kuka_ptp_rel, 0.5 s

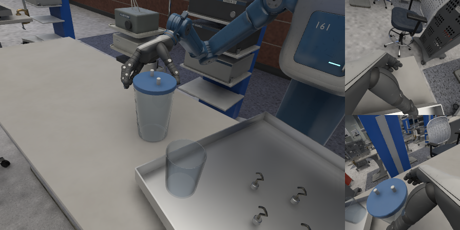R joints -5 43 13 131 45 -64 74, 649 -355 196, 41 66 -63, 84 -54 -3, 136, tips 21 -23 171, 30 157 172, 6 156 174, -17 158 168, -39 146 146. L joints 18 49 -11 105 27 -81 129, 793 532 100, 69 -33 -65, -2 -90 43, 136, tips 21 15 175, 30 -148 177, 6 -149 178, -18 -150 173, -40 -147 146. Torso joints 438. Camera 1074 184 547, -58 -57 -58, -74 66 9

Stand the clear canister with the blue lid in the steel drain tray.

R: PTP_REL {A1 1.13, A2 -2.02, A3 -3.63, A4 -1.20, A5 -3.55, A6 1.08, A7 0.10}
R: SET_thumb({thumb_x -0.2, thumb_y 6.4, thumb_z 2.8})
R: SET_index({index_x -0.1, index_y -6.1, index_z 4.0})
R: SET_middle({middle_x 0.0, middle_y -7.0, middle_z 2.0})
R: SET_ring({ring_x 0.1, ring_y -6.9, ring_z 2.1})
R: SET_little({little_x 0.2, little_y 1.3, little_z -0.7})
